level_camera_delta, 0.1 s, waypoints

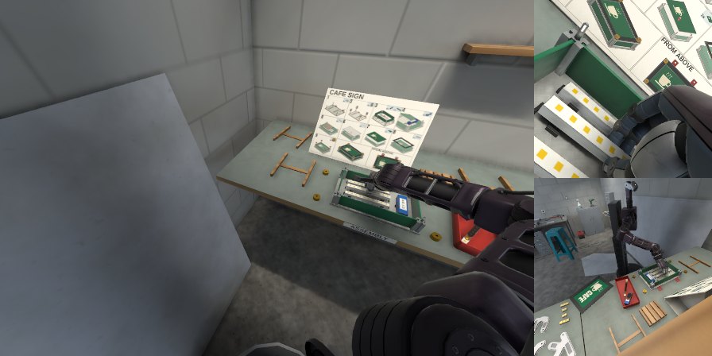R 376 500 485, 5 99 11, 44 -12 89, 9, tips 12 29 104, 21 50 104, 6 51 105, -9 36 47, -18 35 42. Base. Head -28 42. Camera 1349, 0 67 74, 100 0 0

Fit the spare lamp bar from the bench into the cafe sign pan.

R500502500500504500491t503522491i498491497m499489495r501499500l500500500 B500500500 E503501
